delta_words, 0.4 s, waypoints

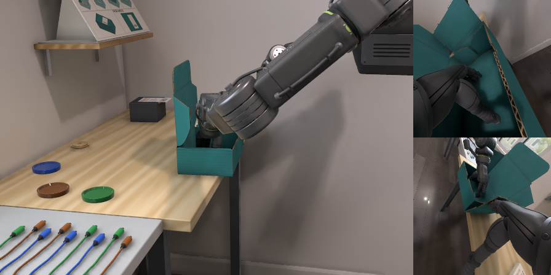R 139 353 1470, -7 100 -4, -79 -8 -60, 81, tips 13 -31 89, 17 110 90, 3 111 90, -11 111 87, -26 105 69. L 5 429 1265, -6 100 2, 10 3 -99, 81, tips 14 11 102, 18 -89 104, 3 -91 105, -11 -90 102, -24 -88 86. Base. Camera 1221, -1 28 96, 100 3 0

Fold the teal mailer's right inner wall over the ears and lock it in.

R left 30 up 25 near 10 tipaway 2 ccw 18 tipright 2t500500499i500501500m500500500l500500501 L right 2 down 9 near 2 tipnear 1 close 7t498495501i500499500m503506502r500500500l500500500 B500500500
